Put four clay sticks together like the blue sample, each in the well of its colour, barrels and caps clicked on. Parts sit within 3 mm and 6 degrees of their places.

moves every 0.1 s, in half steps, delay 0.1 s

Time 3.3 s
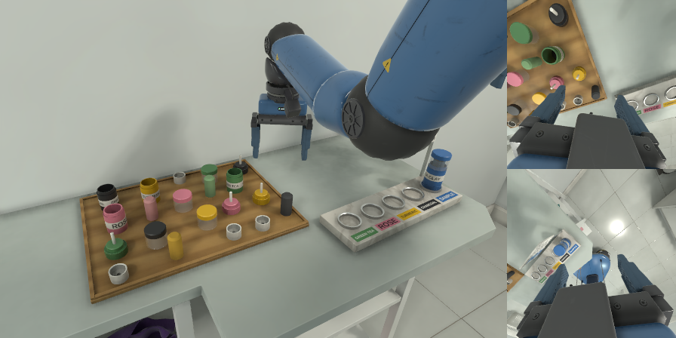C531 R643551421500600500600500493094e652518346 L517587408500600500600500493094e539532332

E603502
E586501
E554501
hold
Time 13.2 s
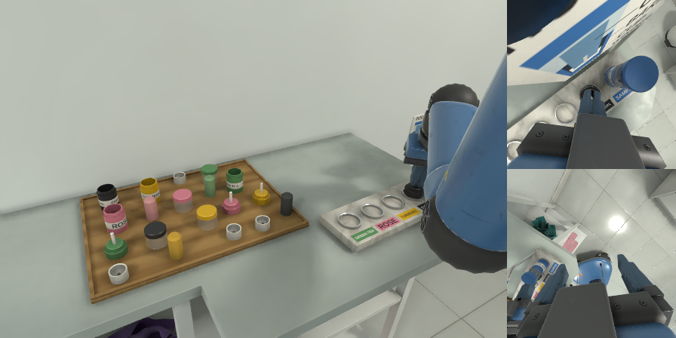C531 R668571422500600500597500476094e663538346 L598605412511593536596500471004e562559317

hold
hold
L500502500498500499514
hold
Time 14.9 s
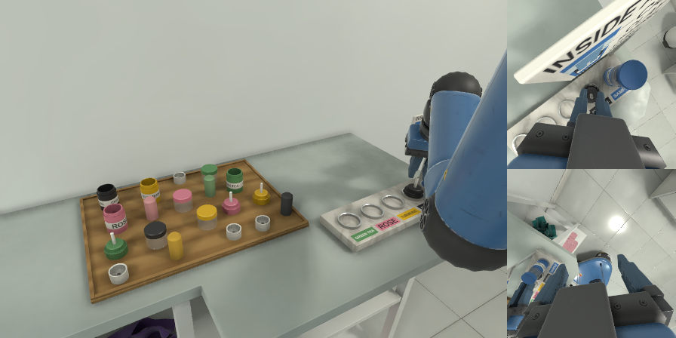C531 R668571422500600500597500476094e663538346 L596598412510593535596500473018e562558318

L445496498497488501500
L424498499497484501504
L408498499497480501500
L397500497497478501500
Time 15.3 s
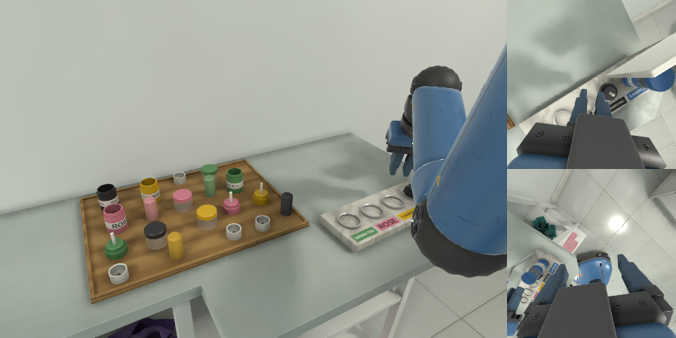C531 R668571422500600500597500476094e663538346 L581598412506594534599500484018e558559316

L394500495495476501500
L395500496495476501500
L394498498497476501500
L394498498496476500500
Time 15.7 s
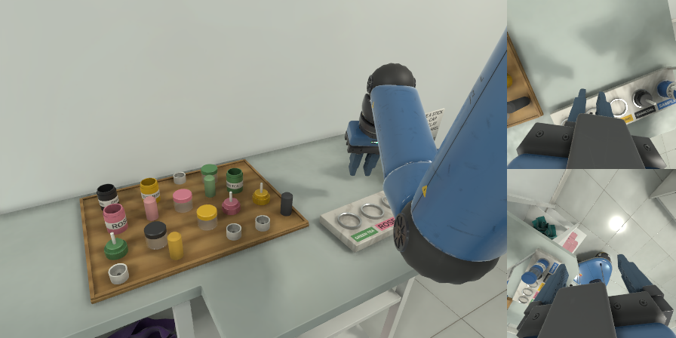C531 R668571422500600500597500476094e663538346 L560598411500595532600500500022e554560315

L395498496496478500500
L394498498495478501500
L393498497495476501500
L395498496496476500500
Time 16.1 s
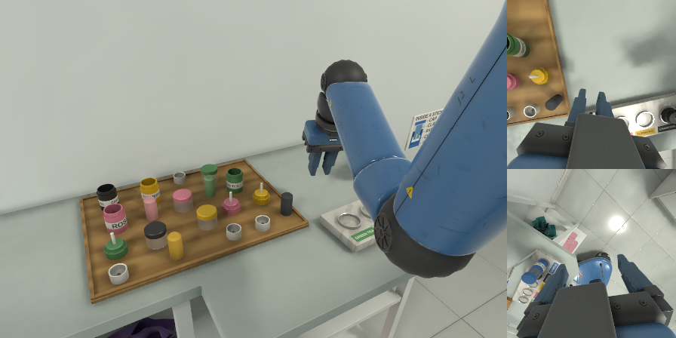C531 R668571422500600500597500476094e663538346 L537597411495596528599500517022e549560316

L400500497497478501500
L406498498497478501500
L421502495497482501500
L438504498498486499500
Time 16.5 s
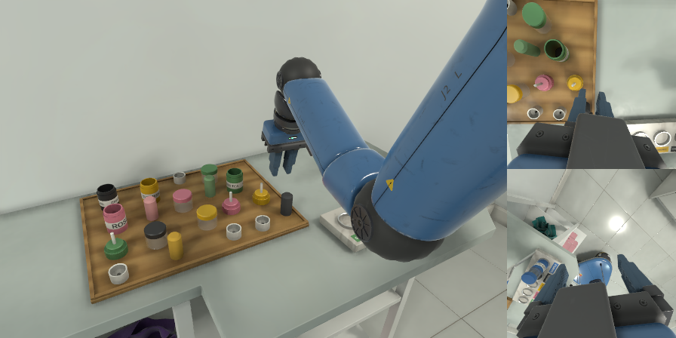C531 R668571422500600500597500476094e663538346 L514597410491597524594500535022e542557321

L457510498498490499500
L473514498499494502500
L488512497
L498508499500498500500
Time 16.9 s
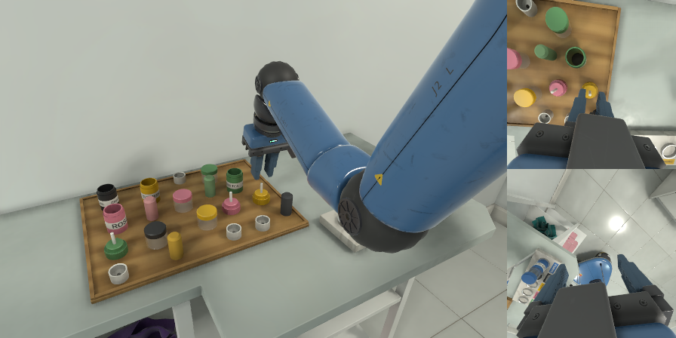C531 R668571422500600500597500476094e663538346 L507600410490597523592500539022e539557322

hold
hold
hold
L500510500
L503524499
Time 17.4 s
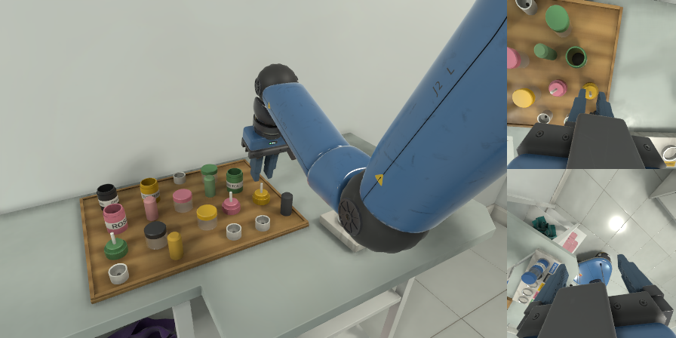C531 R668571422500600500597500476094e663538346 L507601410490597523592500540022e539557322

L503534499
L500536500
L500528500
L500518500
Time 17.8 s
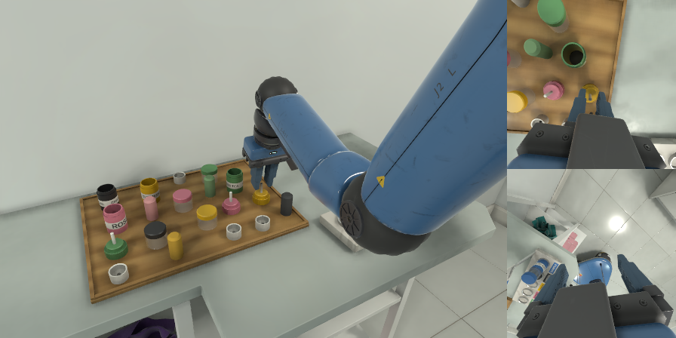C531 R668571422500600500597500476094e663538346 L507607410490597523592500540022e540557322

hold
hold
L501500498500502500478
hold
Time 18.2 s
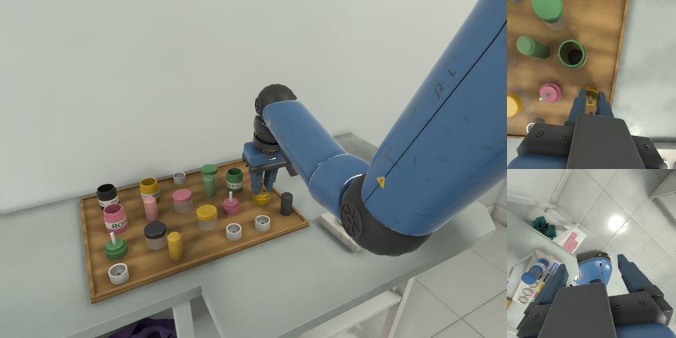C531 R668571422500600500597500476094e663538346 L507610410490597523592500540022e540557322

L500498500500500500500
hold
hold
hold
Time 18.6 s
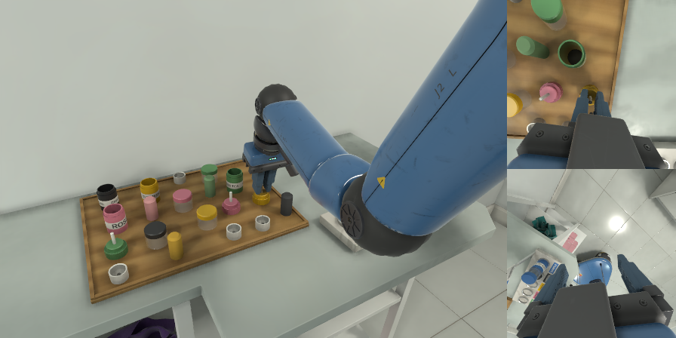C531 R668571422500600500597500476094e663538346 L507610410490597523592500539008e540557321

hold
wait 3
L498490499
L501478498
L507458500500502500500
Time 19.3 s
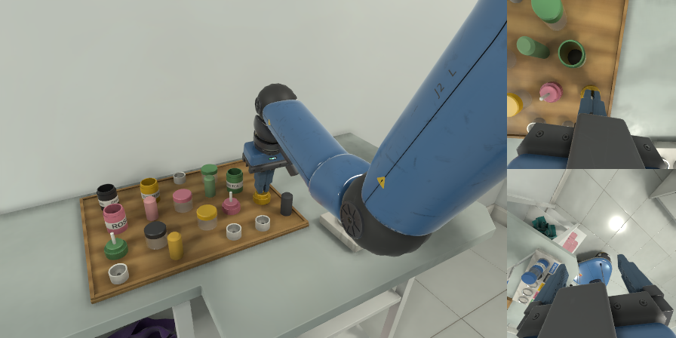C531 R668571422500600500597500476094e663538346 L507609410490597523592500539004e540557321

L517444498500504500500
L540440498500510500500
L566448495500518500500
L586466492500522500500
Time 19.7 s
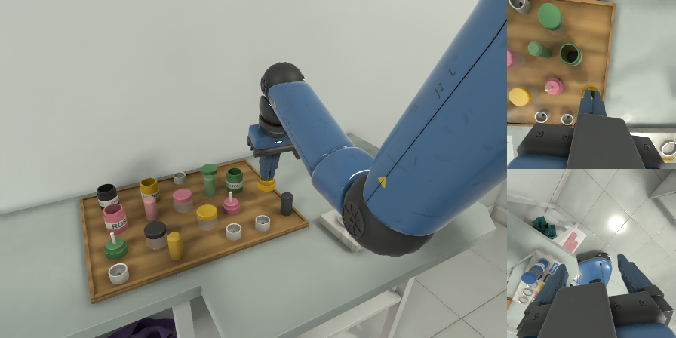C531 R668571422500600500597500476094e663538346 L512598410491597524593500536004e541557321

L600484492498526499500
L607496491498528499500
L610504491500528500500
L610508491501530498500
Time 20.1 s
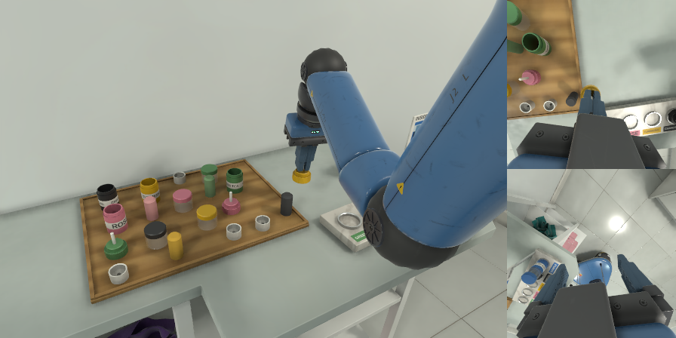C531 R668571422500600500597500476094e663538346 L533593408495597524598500518004e547559318

L609506492501530498500
L610506491500528500500
L610506491500528500500
L606506490499528497500
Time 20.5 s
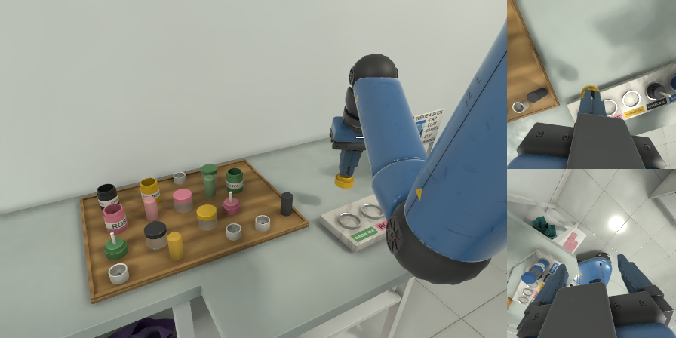C531 R668571422500600500597500476094e663538346 L557595406500597525600501496004e552560314

L600506492499528497500
L583510493500522500500
L564516494500518500500
L537522496
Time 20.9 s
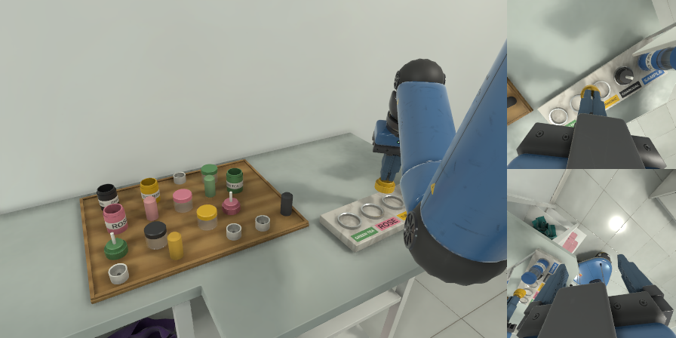C531 R668571422500600500597500476094e663538346 L580597404506597524597501475004e558560315

L514526499501504498500
L504520500
L500512500
hold
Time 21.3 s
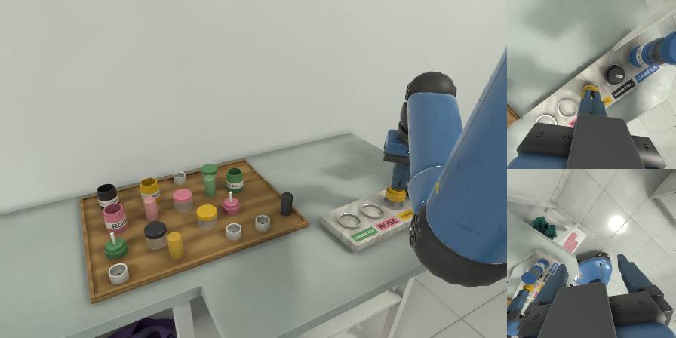C531 R668571422500600500597500476094e663538346 L584602404507597524596500471004e558560314

hold
hold
L501504498
L499512497
L498514499
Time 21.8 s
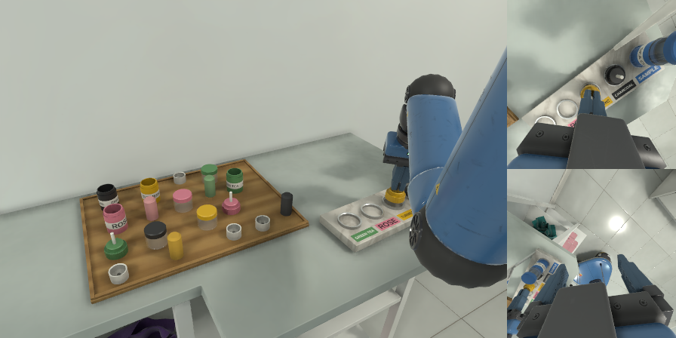C531 R668571422500600500597500476094e663538346 L584603404507597524596500471004e558560314

L498514499
L500512500
L500508500
hold
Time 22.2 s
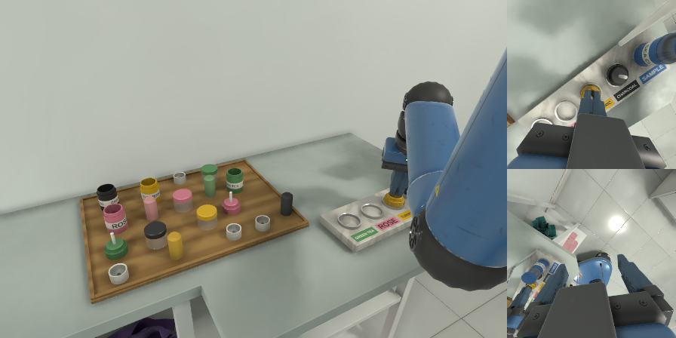C531 R668571422500600500597500476094e663538346 L583606403507597524596500471004e557560313

hold
L500502500499500502513
hold
L500502500500500500500
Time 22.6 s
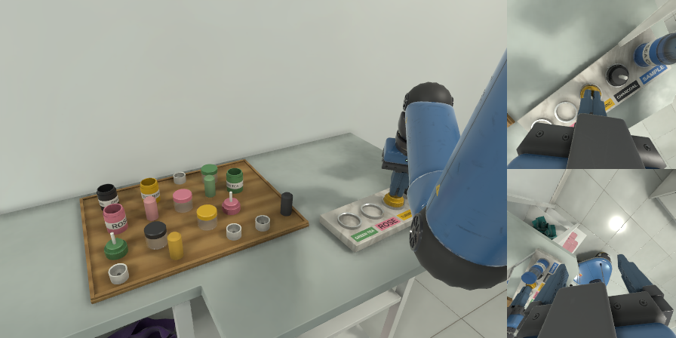C531 R668571422500600500597500476094e663538346 L583606404507597524596501471004e558560313

hold
hold
hold
hold
hold
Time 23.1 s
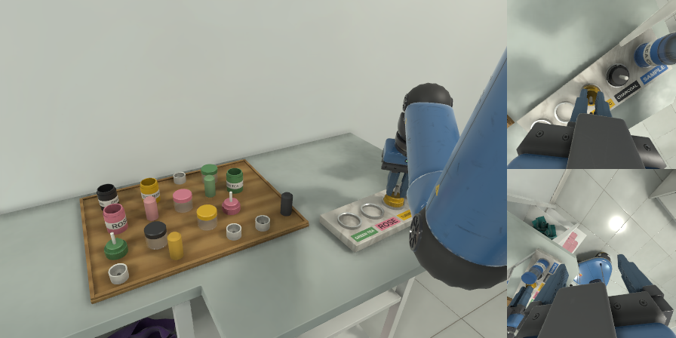C531 R668571422500600500597500476094e663538346 L583607404507597524596500471017e558560313

L499488497
L499478497
L498466499
L493460500500498500500
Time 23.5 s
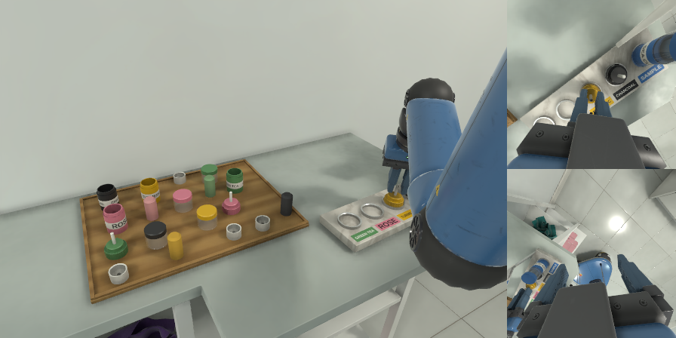C531 R668571422500600500597500476094e663538346 L583603403507597524596500471017e558560313

L479470499500494500500
L463486499500490500500
L441494498500484500500
L422498498500480500505
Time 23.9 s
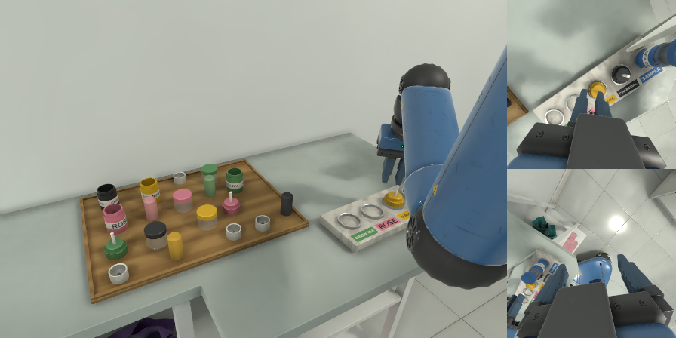C531 R668571422500600500597500476094e663538346 L575598403505597525598500479017e556560313

L404500497500476500500
L395498496500472500500
L394498495500470500500
L394498495499470502500
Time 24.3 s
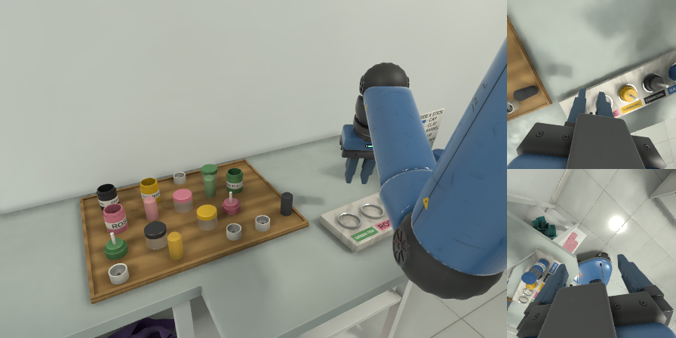C531 R668571422500600500597500476094e663538346 L556598403501597525600500496022e552561311

L392498494499472502500
L393498497500472500500
L391500496500470500500
L391498496499470502500
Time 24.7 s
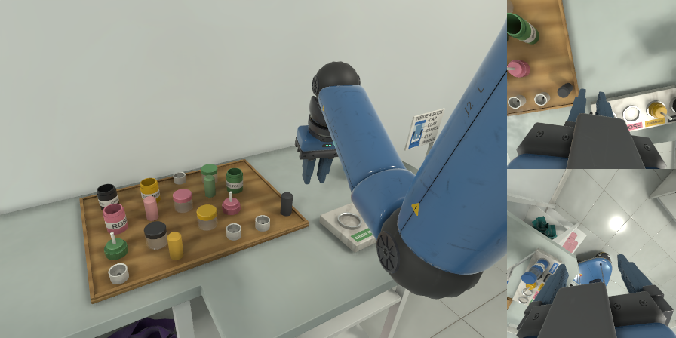C531 R668571422500600500597500476094e663538346 L529598402495597524598499521022e547561312

L394496495501472503500
L394498495502472501500
L396498495500472500500
L403498496499474502500
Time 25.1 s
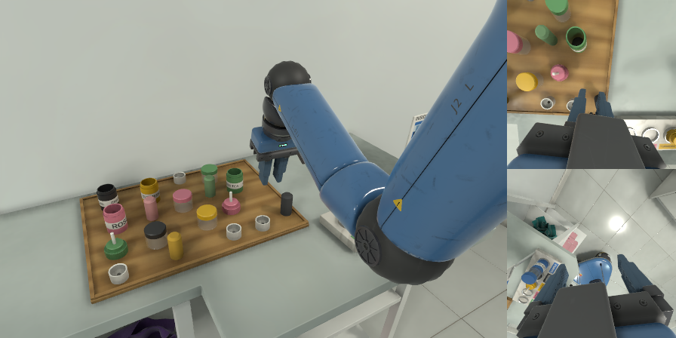C531 R668571422500600500597500476094e663538346 L506597401490597523591499541022e541559316

L419500496499478502500
L437504497500482500500
L454510499502488501500
L472514497499492502500
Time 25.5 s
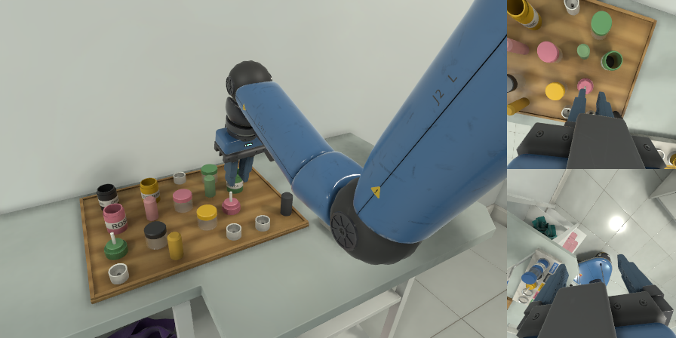C531 R668571422500600500597500476094e663538346 L492598401488597521585499553022e536558319

L487510499
L497506501
hold
hold
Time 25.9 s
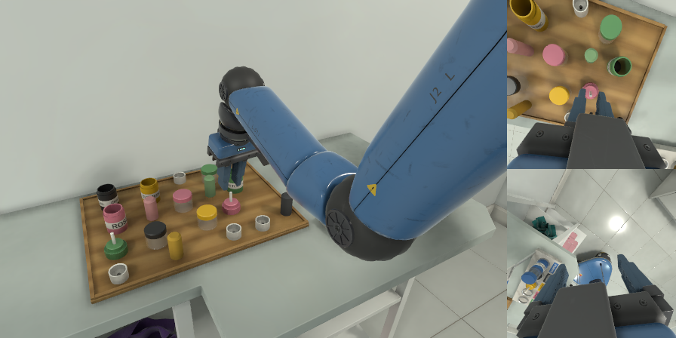C531 R668571422500600500597500476094e663538346 L489600401486597520584500555022e535557320

hold
L501512498
L501524498
L500534500
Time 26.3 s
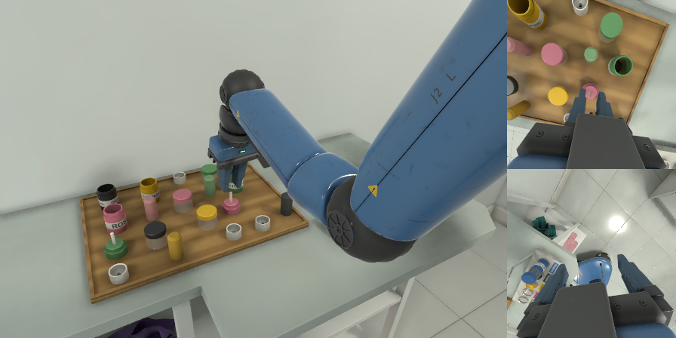C531 R668571422500600500597500476094e663538346 L489602400486597520584500555022e535557319

L500538500
L500530500
L500516500
L501506498
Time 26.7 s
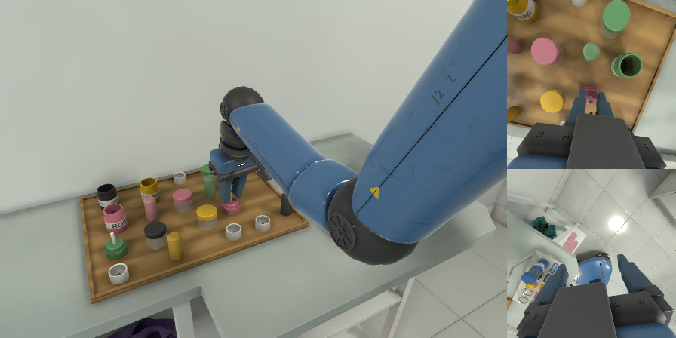C531 R668571422500600500597500476094e663538346 L489609401486597520584500555022e536557319

hold
hold
L500500500503500499478
hold
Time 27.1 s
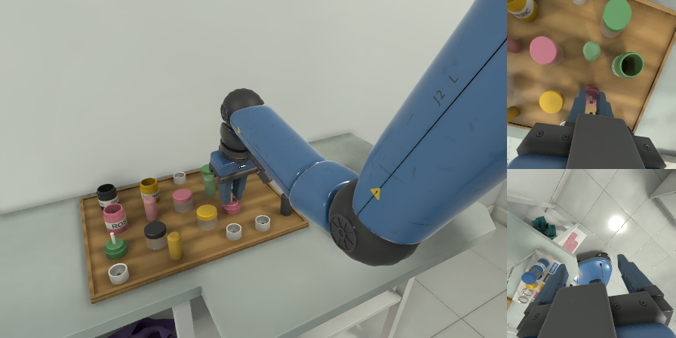C531 R668571422500600500597500476094e663538346 L489610401486597520584500555022e536558318

L500500500500500500500
hold
hold
hold
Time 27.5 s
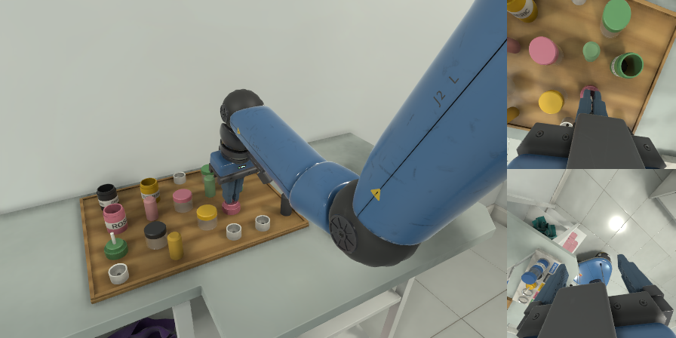C531 R668571422500600500597500476094e663538346 L489610401487597521584500555005e536558318

hold
hold
L501488498
L501476498
L508458498500502500500
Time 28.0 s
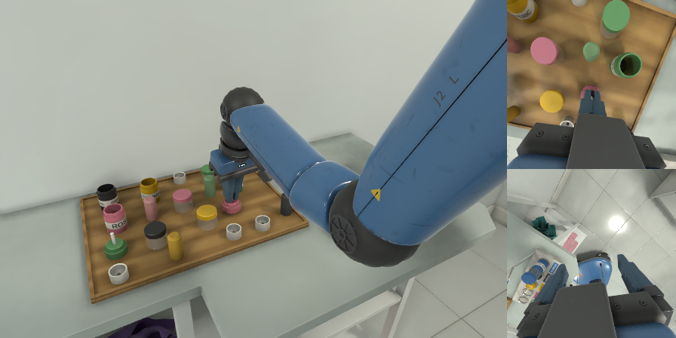C531 R668571422500600500597500476094e663538346 L490608400487597521584500555004e536558318

L522444499500506500500
L548440498500512500500
L575444495500518500500
L594454495500524500500
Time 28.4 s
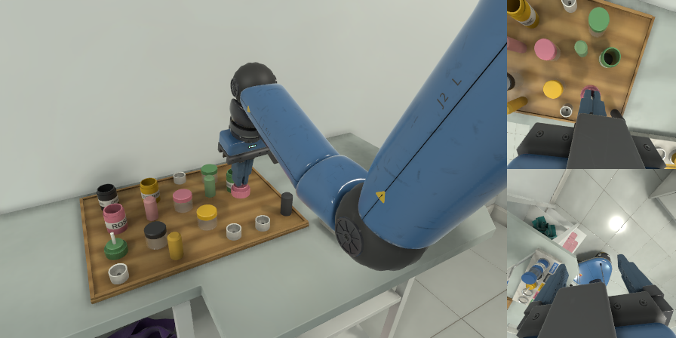C531 R668571422500600500597500476094e663538346 L500595400488597523588500547004e539559316

L604468494498526499500
L608488494498528499500
L611506493498528499500
L611512493501528498500
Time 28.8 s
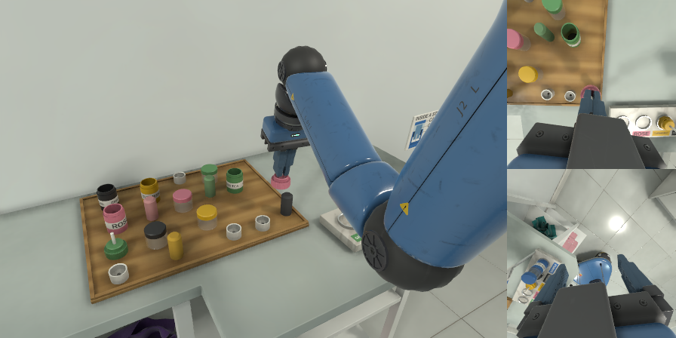C531 R668571422500600500597500476094e663538346 L520591399492597523595500531004e544560313

L611512493501528498500
L612512492500528500500
L612512492500528500500
L608512494501528498500
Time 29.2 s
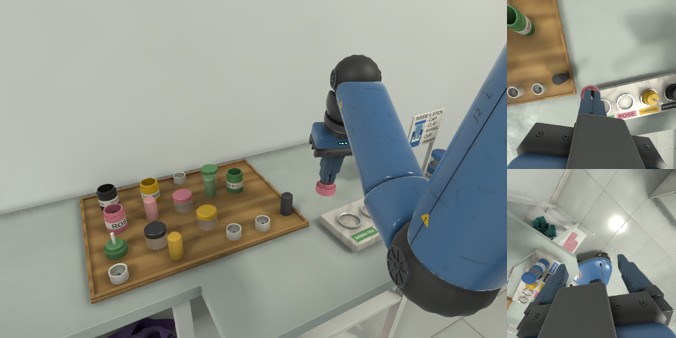C531 R668571422500600500597500476094e663538346 L544594397497597525599501510004e550562307

L601512494499528497500
L585516494499522497500
L566520495501516498500
L539526497500510500500
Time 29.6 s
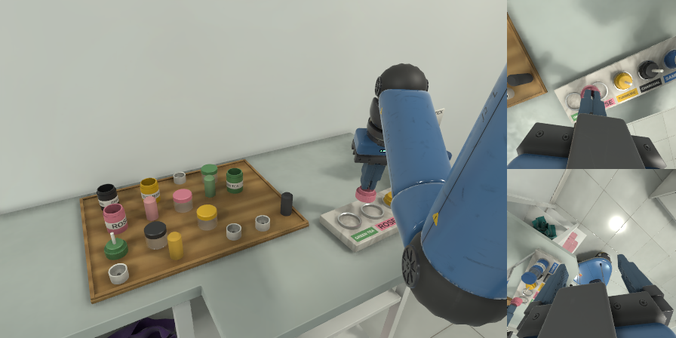C531 R668571422500600500597500476094e663538346 L566598395502597525600500491004e553562304

L515528497
L504520500
L500512500
hold
